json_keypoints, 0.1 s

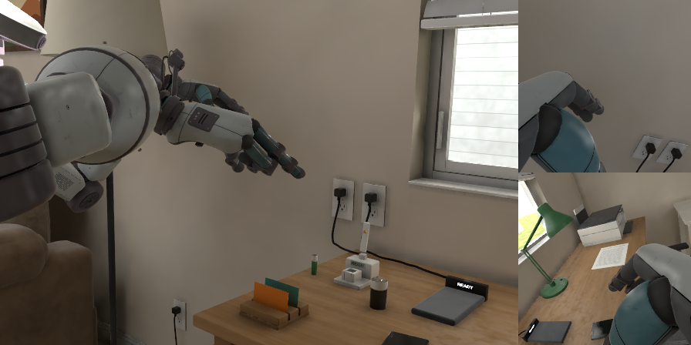R 660 -121 315, 60 48 -64, 65 -75 5, 83, tips 21 -14 152, 22 125 154, 8 55 99. L 608 517 358, 69 -33 -65, -48 -87 -7, 119, tips 21 13 152, 30 -130 154, 6 -130 154. Camera 591 -1012 450, 6 99 -16, 100 -6 2
{"right": {"points": [587.6, -178.1, 391.9, 625.9, -81.5, 312.6, 693.5, -159.6, 317.7], "thumb": [21.4, -13.8, 151.9], "index": [22.1, 125.5, 154.1], "middle": [8.3, 54.7, 98.9]}, "left": {"points": [525.3, 556.6, 435.8, 574.4, 456.7, 353.2, 641.6, 577.9, 363.4], "thumb": [21.3, 13.5, 151.9], "index": [29.9, -129.5, 153.6], "middle": [5.8, -130.0, 154.5]}}

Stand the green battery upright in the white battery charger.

{"right": {"points": [587.6, -178.2, 391.9, 626.3, -82.2, 312.6, 693.1, -159.2, 317.7], "thumb": [21.2, -13.5, 151.9], "index": [21.1, 124.4, 154.1], "middle": [8.3, 54.7, 92.9]}, "left": {"points": [525.4, 556.6, 435.8, 574.5, 456.7, 353.1, 641.6, 577.9, 363.3]}}
